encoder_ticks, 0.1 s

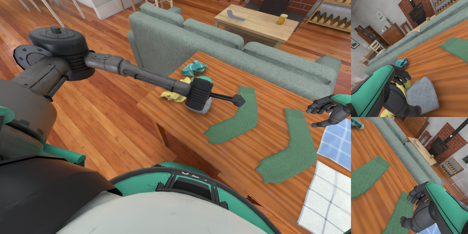R joints -20 61 28 124 55 -66 19, 431 -396 896, 0 0 -100, 100 -1 0, 41, tips 15 19 125, 21 75 125, 4 75 126, -13 75 122, -28 78 109. L joints 86 30 -101 123 26 -86 99, 446 -1 877, 17 -1 -98, -98 2 -17, 67, tips 15 -5 124, 21 -88 125, 4 -88 125, -13 -89 122, -27 -86 110. Torso joints 245. Base. Head 15 55. Camera 120 19 1278, 45 15 -88, 26 -97 -3
1821,2738,2361,3456,2672,1292,2266,41,15,19,125,21,75,125,4,75,126,-13,75,122,-28,78,109,3032,2390,899,3442,2347,1065,3172,67,15,-5,124,21,-88,125,4,-88,125,-13,-89,122,-27,-86,110,245,0,0,2048,2218,2675

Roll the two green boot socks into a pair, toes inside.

1835,2749,2345,3437,2677,1303,2264,26,16,28,123,21,72,125,4,73,125,-13,73,122,-27,75,109,3025,2353,902,3452,2354,1072,3145,45,15,-18,124,21,-76,125,4,-76,125,-13,-77,122,-28,-79,109,245,0,0,2048,2218,2675
